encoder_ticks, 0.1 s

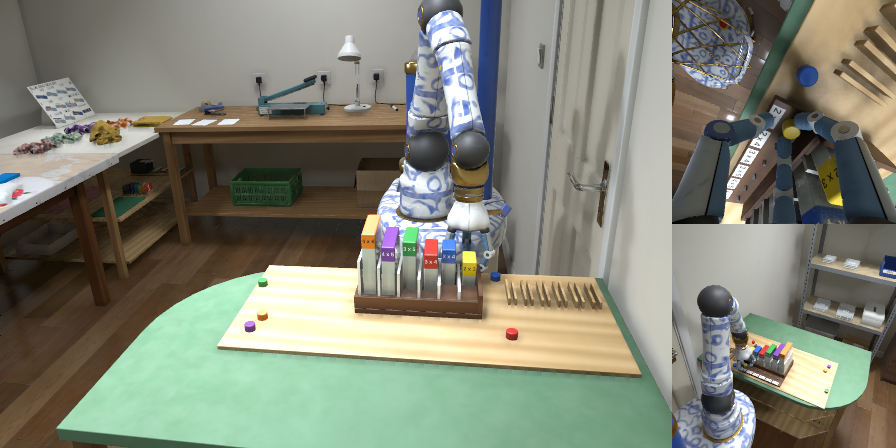R joints -19 9 0 138 -4 27 23, 367 98 39, 11 0 -99, 99 0 11, 26, tips 0 -22 147, 18 11 146, -17 10 146. Torso joints 514. Base. Camera 1473 51 596, -91 -19 -38, -18 98 -5
1826,2154,2043,3615,2002,2357,2306,26,0,-22,147,18,11,146,-17,10,146,514,0,0,2048

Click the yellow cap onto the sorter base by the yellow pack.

1827,2154,2043,3615,2002,2357,2306,30,0,-24,147,18,13,146,-19,12,146,514,0,0,2048
